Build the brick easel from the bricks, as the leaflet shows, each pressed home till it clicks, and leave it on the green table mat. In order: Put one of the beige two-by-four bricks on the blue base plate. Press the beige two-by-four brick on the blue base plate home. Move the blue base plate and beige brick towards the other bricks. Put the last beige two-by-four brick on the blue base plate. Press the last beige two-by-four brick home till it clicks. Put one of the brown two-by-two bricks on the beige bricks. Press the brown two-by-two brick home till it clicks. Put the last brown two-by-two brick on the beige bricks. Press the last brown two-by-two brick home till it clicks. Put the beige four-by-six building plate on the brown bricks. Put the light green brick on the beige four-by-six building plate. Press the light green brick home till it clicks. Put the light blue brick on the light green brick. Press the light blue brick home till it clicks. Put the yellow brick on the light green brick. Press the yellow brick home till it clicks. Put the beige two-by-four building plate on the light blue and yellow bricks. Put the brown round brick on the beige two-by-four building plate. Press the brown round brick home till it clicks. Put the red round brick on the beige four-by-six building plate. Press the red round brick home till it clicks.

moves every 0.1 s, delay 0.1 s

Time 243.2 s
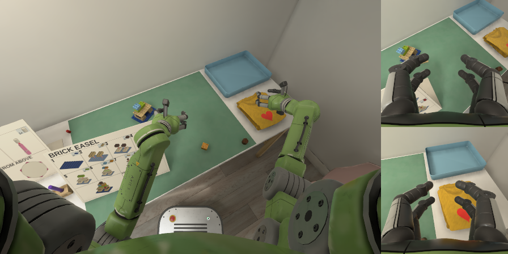C561 R591665382479557579597500525042t519471647i518529646m482529647r482471647e565624266 L486650341513565575598501482062t518539647i518461647m482461647r482539647e447641231 E500560

L532545499500506500500
L532544499500505500500
L532544499499505499500
L533545499499506499500
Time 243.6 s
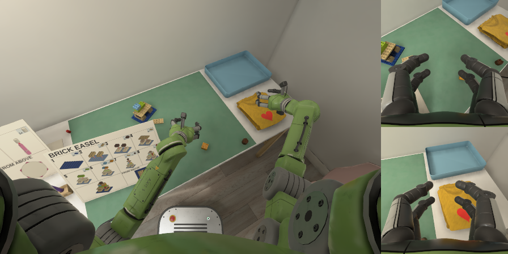C561 R592665382479557579597500525042t519471647i518529646m482529647r482471647e565624266 L500670341518566573597501475062t518539647i518461647m482461647r482539647e446643233 E500560

L532544499499506499500
L531544499499505499500
L528542499500504499500
L524540499500504499500
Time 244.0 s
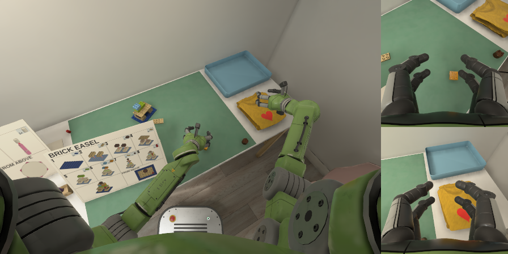C561 R591665382480557579597500525042t519471647i518529646m482529647r482471647e565624266 L514689341524567570594500467062t518539647i518461647m482461647r482539647e449646238 E500560

L514532499
L505524499
L500513499
hold
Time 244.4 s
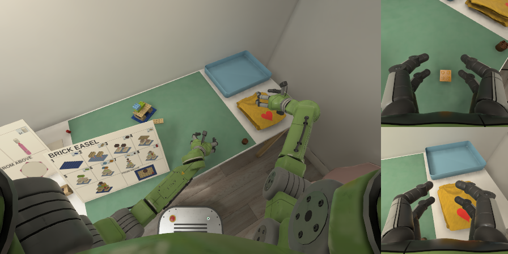C561 R591665382479557579597500525042t519471647i518529646m482529647r482471647e565624265 L521703341527567570593500464062t518539647i518461647m482461647r482539647e452647242 E500560

hold
hold
L499499500
hold
L500504499500501500500t500494500i500506500m500506500r500494500
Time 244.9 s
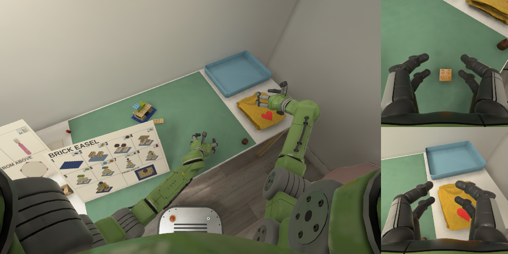C561 R591665382479557579597500525042t519471647i518529646m482529647r482471647e565624266 L521704341527567569593500464062t518539647i518461647m482461647r482539647e452647242 E500560

L502513499t500489500i500511500m500511500r500489500
L503519499t500488500i500512500m500512500r500488500
L502519499500500500500t500488500i500513500m500513500r500487500
L500513498t500495498i500507498m500507498r500493498
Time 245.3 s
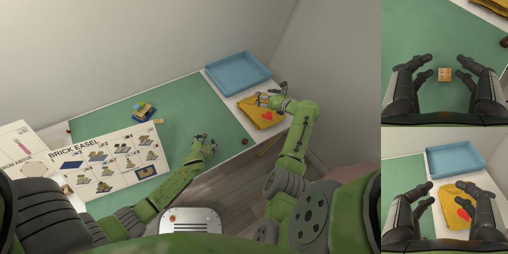C561 R591665382479557579597500525042t519471647i518529646m482529647r482471647e565624266 L522709341528567569593500463043t518529647i518470647m482470647r482530647e453647243 E500560

L499506498t500484495i500522493m500522493r500478493
L499501499t500498499i500503499m500503499r500497499
Lt500490498i500514496m500517495r500483495
Lt500485494i500521490m500530487r500470487
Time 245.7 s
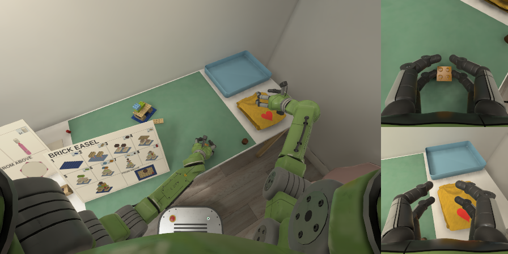C561 R591665382479557579597500525042t519471647i518529646m482529647r482471647e565624265 L522713341528567569593500463013t518516644i518487643m482478646r482522646e454647244 E500560

Lt500486494i500520490m500529487r500471487
Lt500511504i500484506m500500501r500500501
Lt500513505
Lm500500501
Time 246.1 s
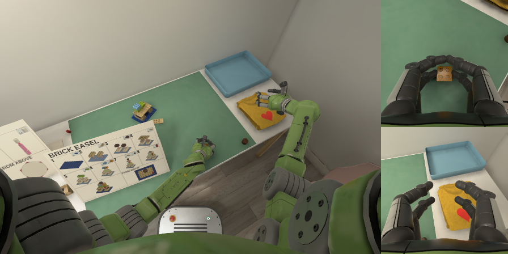C561 R591665382479557579597500525042t519471647i518529646m482529647r482471647e565624266 L522713341527567569593500463000t518510642i518495640m482479646r482521646e454647244 E500560

hold
L500498500m500502500r500498500
L500494500r500497500
L499488499m500503500
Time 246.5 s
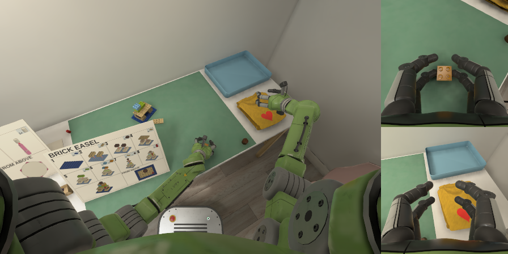C561 R591665382479557579597500525042t519471647i518529646m482529647r482471647e565624266 L522713341527567569593500463026t518521647i518479646m482477647r482523647e454647244 E500560

L499482499500500500500
L499480499m500504499r500496499
L500481499
L500486499
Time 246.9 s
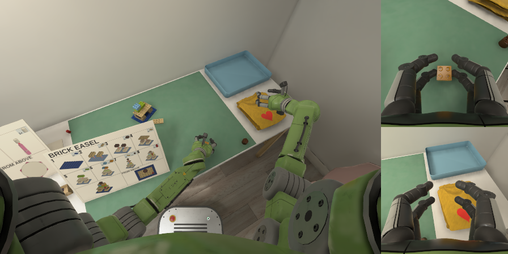C561 R591665382479557579597500525042t519471647i518529646m482529647r482471647e565624265 L522707341527567569593500463026t518521647i518479646m482477648r482522647e453647243 E500560

L499493500m500504499
L499498500m500504498r500495498
Lm500505498
hold
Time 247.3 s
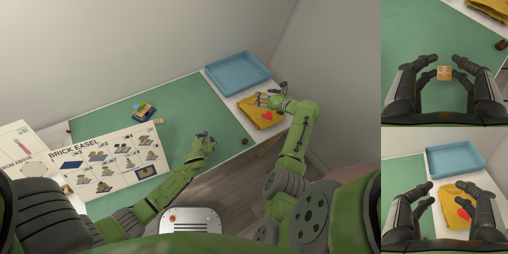C561 R591665382479557579597500525042t519471647i518529646m482529647r482471647e565624265 L522703341527567569593500463026t518521647i518479646m482478647r482522647e452647242 E500560

Lr500495499
L495495502
L488487506500501500500m500506498
L480478512r500494498
L472471517500501500500
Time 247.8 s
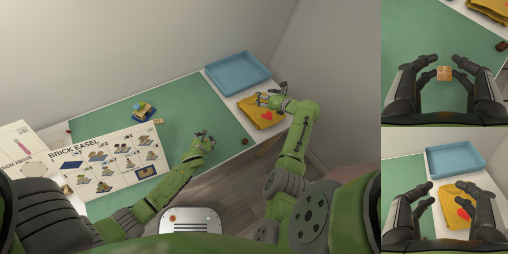C561 R591665382479557579597500525042t519471647i518529646m482529647r482471647e565624265 L520701342528567569593500462026t518521647i518479646m482478647r482522647e452646242 E500560

L468465521500502500500m500506499
L465463522500502500500
L465463522r500493498
L466462522500501500500
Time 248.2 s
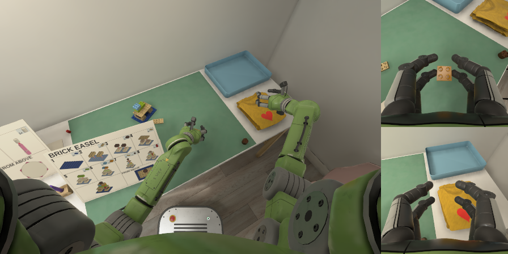C561 R591665382479557579597500525042t519471647i518529646m482529647r482471647e565624266 L507687351530567568592500460026t518521647i518479646m482478647r482522647e451645240 E500560

L466463522500502500500m500507498
L465462522
L464463522500501501500
L464464523500502501500m500508498
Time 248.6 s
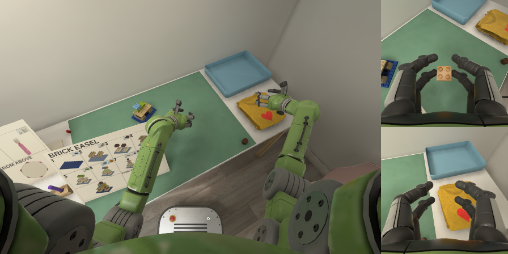C561 R591665382479557579597500525042t519471647i518529646m482529647r482471647e565624265 L493671360532567567591499458026t518521647i518479646m482478647r482522647e453643245 E500560

L462471524500502500500r500493498
L459480527500502500500r500492498
L456493529500502500500
L456506528500502500500
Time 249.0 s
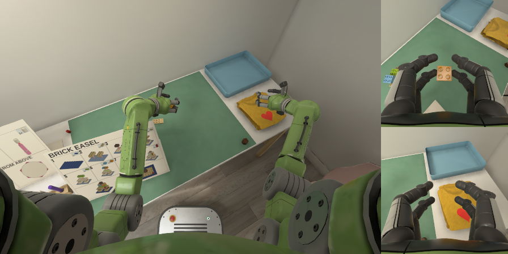C561 R591665382479557579597500525042t519471647i518529646m482529647r482471647e565624265 L477659371534567566589500455026t518521647i518479646m482478647r482522647e452641256 E500560

L457517527
L458523526501501501500m500509497
L459526525501502501500
L460526525500502500500r500491498
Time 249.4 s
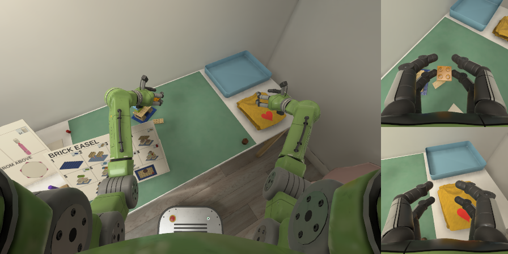C561 R592665381479557579597500525042t519471647i518529646m482529647r482471647e565624265 L459665383536567565588500452026t518521647i518479646m482478647r482522647e448639268 E500560

L460527525500501500500
L460527525500501500500
L461527524500501501500
L464526523501501501500
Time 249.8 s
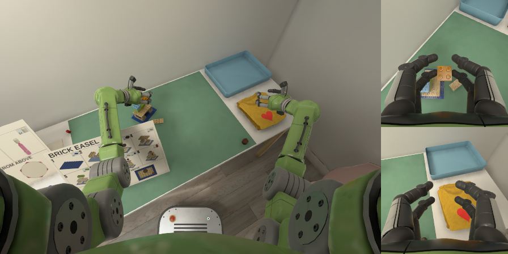C561 R592665381479557579597500525042t519471647i518529646m482529647r482471647e565624265 L444675393538567564586499449026t518521647i518479646m482479647r482522647e440634280 E500560

L474525516501501501500r500490498
L486523507
L496518501m500509498r500490497
L500512499
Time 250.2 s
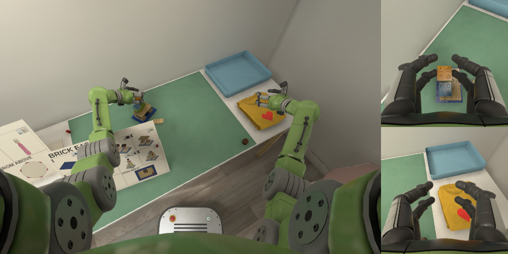C561 R592665381480557579597500525042t519471647i518529646m482529647r482471647e566624265 L431688402540567563585500447026t518521647i518479646m482479647r482522647e433627291 E500560

L502506499
L501503499m500510497r500490497
hold
L500500499
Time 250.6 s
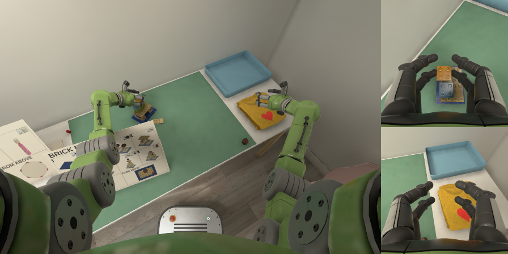C561 R592665381479557579597500525042t519471647i518529646m482529647r482471647e565624265 L431691402539567563585500448026t518521647i518479646m482478647r482521647e432627293 E500560

hold
Lm500511497
Lr500490496
hold
hold
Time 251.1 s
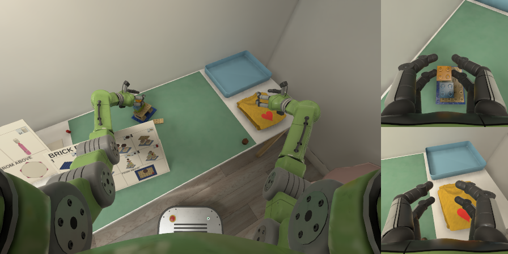C561 R592665381479557579597500525042t519471647i518529646m482529647r482471647e565624265 L431692402539567563585500448026t518521647i518479646m482478647r482521647e432627293 E500560

L500498498
Lm500512496
hold
hold
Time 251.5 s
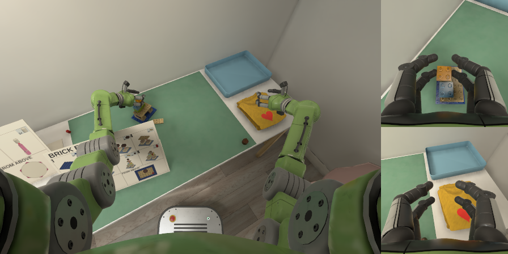C561 R592665381479557579597500525042t519471647i518529646m482529647r482471647e565624265 L431691402539567563585500448026t518521647i518479646m482478647r482521646e432627293 E500560

L502500497499499499500
L503501496499498499500r500489497
L503502496
L502502497
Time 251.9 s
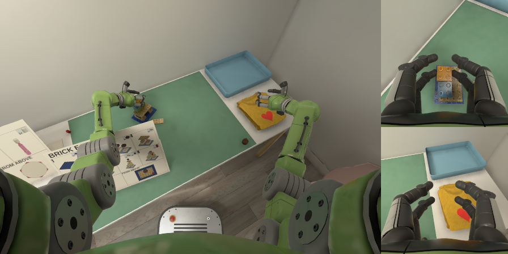C561 R592665381479557579597500525042t519471647i518529646m482529647r482471647e565624265 L431692401538567563586499449026t518521647i518479646m482479647r482522646e433628292 E500560

L501504499
L500505499
L500505499m500512496
L500506497r500488497
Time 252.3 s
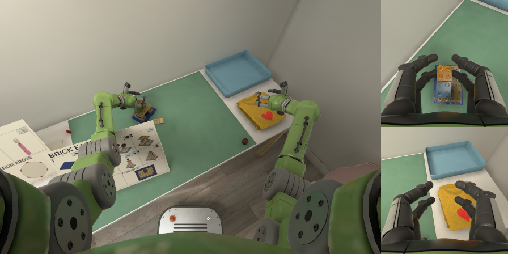C561 R592665381479557579597500525042t519471647i518529646m482529647r482471647e565624265 L432694401538567563586499449026t518521647i518479646m482479647r482522646e433628292 E500560

hold
hold
hold
Lm500512497
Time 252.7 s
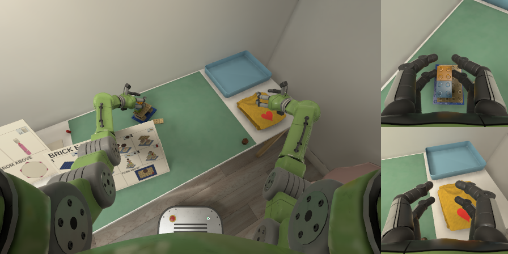C561 R592665381479557579597500525042t519471647i518529646m482529647r482471647e565624265 L431695401538567564586499449026t518521647i518479646m482479646r482522647e433628292 E500560

Lt500503500i500497500m500509497r500491497
Lt500508500i500491500m500502498r500497498
Li500492500m500501498r500499498
Lt500505500m500500498r500500498
Lm500499499r500501499
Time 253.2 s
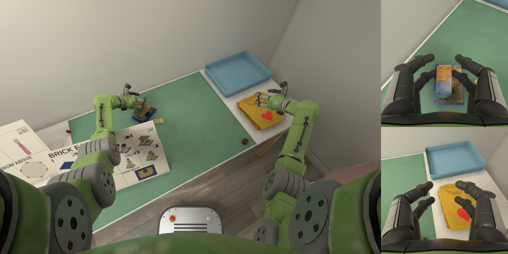C561 R592665381479557579597500525042t519471647i518529646m482529647r482471647e565624265 L432695401538567563586499449039t518528647i518473647m482477646r482522646e433628292 E500560

Lm500498500r500502500
Lm500497501r500503501
Lm500496501r500505501
Lm500496501r500505501
Lm500497501
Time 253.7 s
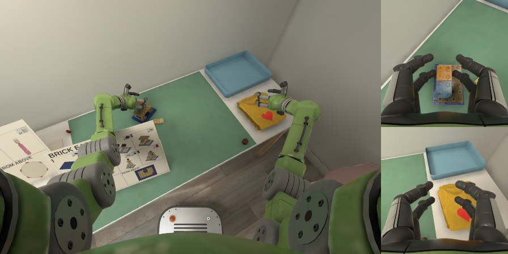C561 R592665381479557579597500525042t519471647i518529646m482529647r482471647e565624265 L432695401538567563586499449043t518529647i518471647m482474646r482526646e433628292 E500560

Lm500498501r500502501
L500498499
L500493499
L500488499
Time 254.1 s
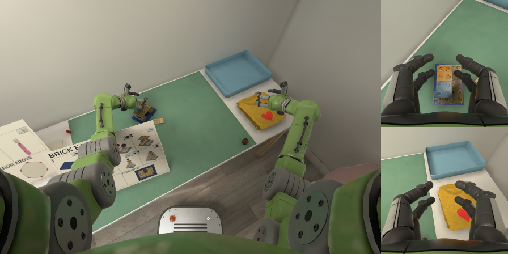C561 R592665381479557579597500525042t519471647i518529646m482529647r482471647e565624265 L432695401538567563586499449043t518529647i518471647m482471647r482529647e433628292 E500560

L500483499
L500482499501500501500
L495488502
L489496505
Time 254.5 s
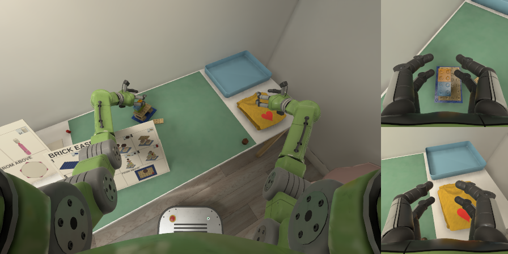C561 R592665381479557579597500525042t519471647i518529646m482529647r482471647e565624265 L431689401537567564586500449043t518529647i518471647m482471647r482529647e434629290 E500560

L485500507
L485504506
L491505504
L497506500
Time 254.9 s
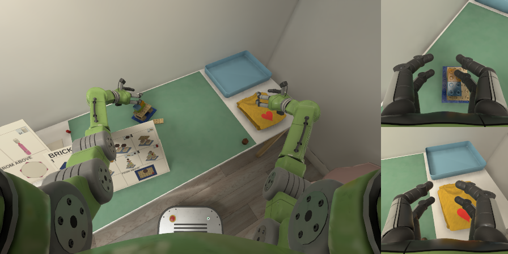C561 R592665381479557579597500525042t519471647i518529646m482529647r482471647e565624265 L426689404538567564586500449043t518529647i518471647m482471647r482529647e430624295 E500560

L500508498
L501509496
L502513495
L502516494
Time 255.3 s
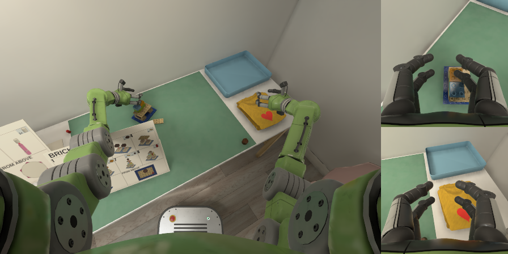C561 R591665381479557579597500525042t519471647i518529646m482529647r482471647e565624265 L425692405538566565586500450043t518529647i518471647m482471647r482528646e428622298 E500560

L501517494
L501520494
L502520493r500502502
L502519493
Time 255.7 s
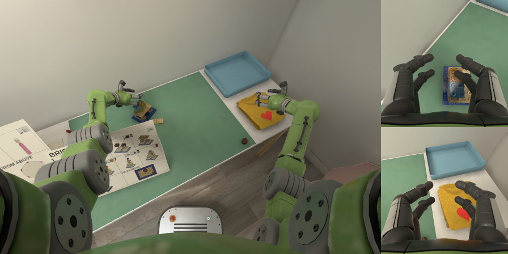C560 R591665382479557579597500525042t519471647i518529646m482529647r482471647e565624267 L425692406538566565587500450043t518529647i518471647m482471647r482529645e427621301 E500560

L501513495r500502503
L500506496
L500500497r500503503
L500494497r500503503
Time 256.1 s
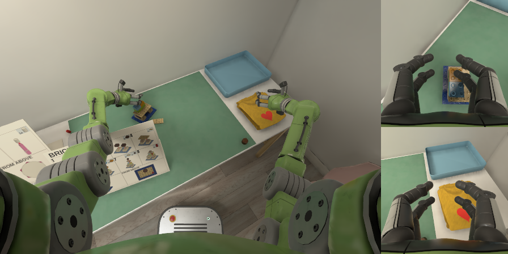C561 R591665382479557579597500525042t519471647i518529646m482529647r482471647e565624266 L425692405538567564586499450043t518529647i518471647m482471647r482529646e428621299 E500560

L501488489
L502483479
L503485467r500499499
L503488463r500498498e511524465
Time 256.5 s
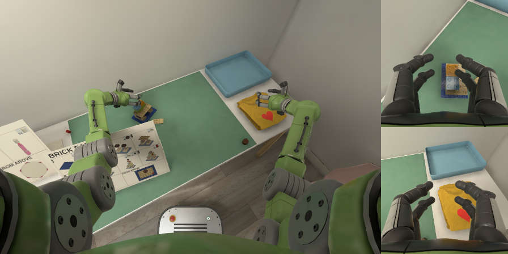C561 R592665381479558579597500525042t519471647i518529646m482529647r482471647e566624264 L426688400537567564586500449043t518529647i518471647m482471647r482531649e431627290 E500560

L502494475e506515478
L501499491e502505494
Le499499502
hold
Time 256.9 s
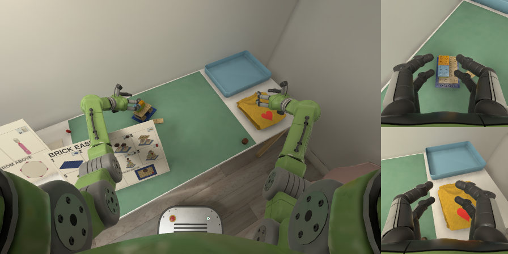C561 R592665382479557579597500525042t519471647i518529646m482529647r482471647e565624266 L426685391537567564586500450043t518529647i518471647m482471647r482529647e434634281 E500560

hold
L500498498
hold
L500498498
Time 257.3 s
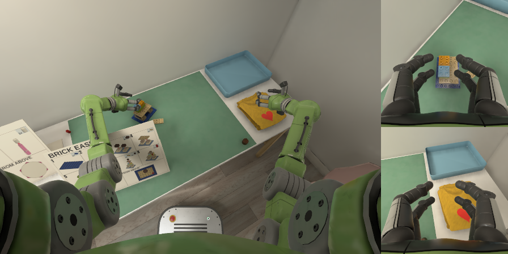C561 R592665381479557579597500525042t519471647i518529646m482529647r482471647e565624265 L426685391537567564586500449043t518529647i518471647m482471647r482529647e434634280 E500560

hold
hold
hold
hold
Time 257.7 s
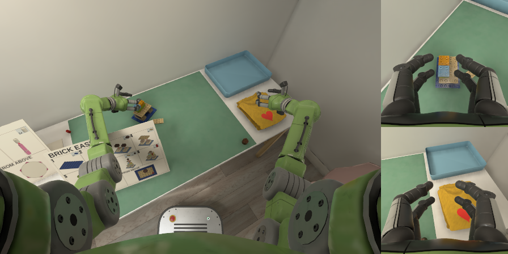C561 R592665381479557579597500525042t519471647i518529646m482529647r482471647e565624265 L426685391537567564586500449043t518529647i518471647m482471647r482529647e434634280 E500560

L507490495
L515479491501501499500
L523468487502502499500
L529461485502502498500
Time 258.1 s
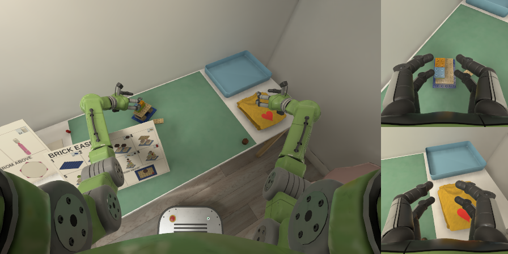C561 R592665381479557579597500525042t519471647i518529646m482529647r482471647e566624265 L429681389538567564586500449043t518529647i518471647m482471647r482529647e436635278 E500560

L532457484502502498500
L533457484502503498500e512504485
L533456484503503498500e511503487
L533456484503503498500e510501489
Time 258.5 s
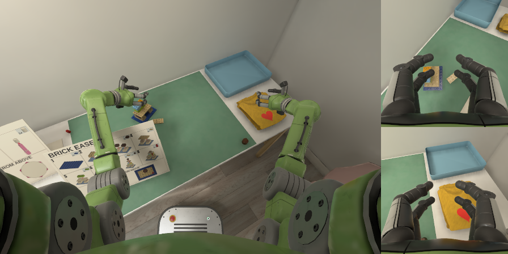C561 R592665381479557579597500525042t519471647i518529646m482529647r482471647e565624265 L443661382541563565585500447043t518529647i518471647m482471647r482529647e441637270 E500560

L533456484502503498500e509499492
L533456484502503498500
L531458484502502498500
L529460485502502498500
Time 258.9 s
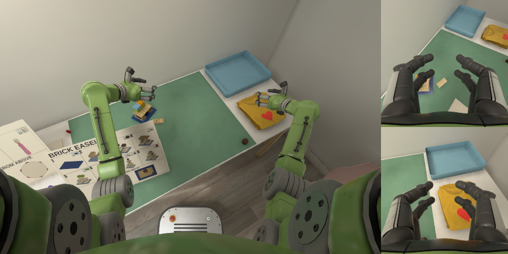C561 R592665381479557579597500525042t519471647i518529646m482529647r482471647e565624265 L455645376544560566583500444043t518529647i518471647m482471647r482529647e445637266 E500560

L523468488502502498500
L516477492501502498500
L509488495
hold
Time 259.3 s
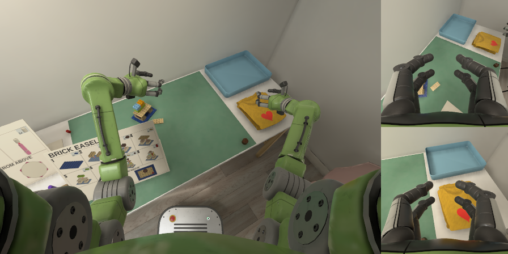C561 R591665382479557579597500525042t519471647i518529646m482529647r482471647e565624265 L466631371547558567582500443043t518529647i518471647m482471647r482529647e447636265 E500560

hold
hold
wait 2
L499500500
hold
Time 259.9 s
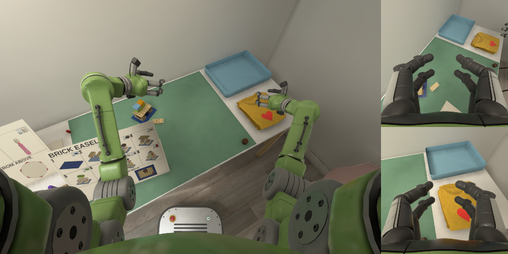C561 R592665381479557579597500525042t519471647i518529646m482529647r482471647e565624265 L466631371547558566582499442043t518529647i518471647m482471647r482529647e447635265 E500560

hold
hold
hold
B504506499
B510518499
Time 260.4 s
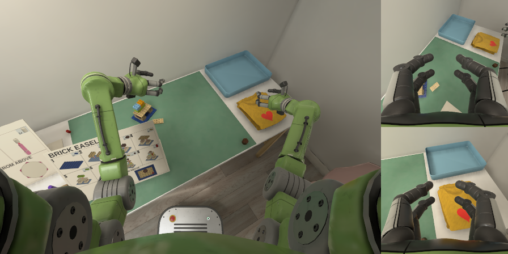C561 R592665381479557579597500525042t519471647i518529646m482529647r482471647e565624265 L466631371547558566582499442043t518529647i518471647m482471647r482529647e447635265 E500560

B517531498
B523541497
B528548497
B530553497
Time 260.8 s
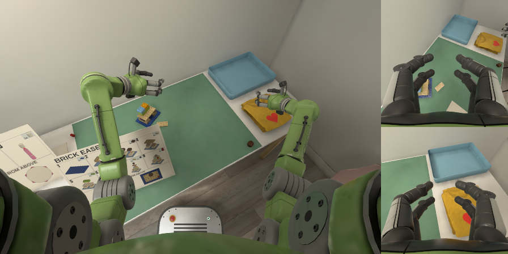C560 R590665382479557579597500525042t519471647i518529646m482529647r482471647e562624267 L464631372547558567582500442043t518529647i518471647m482471647r482529647e445635266 E500560

B530554497
B529551496
B525544497
B520535497
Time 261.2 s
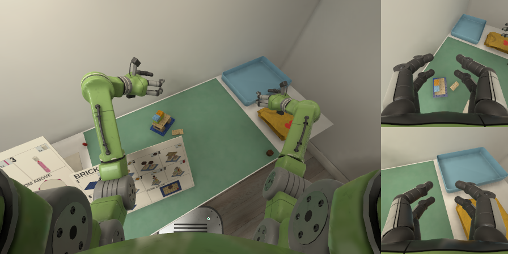C561 R592665381480558579597500525042t519471647i518529646m482529647r482471647e567624264 L467631371548558566582499442043t518529647i518471647m482471647r482529647e449635264 E500560

B513524498
B506511499
hold
hold
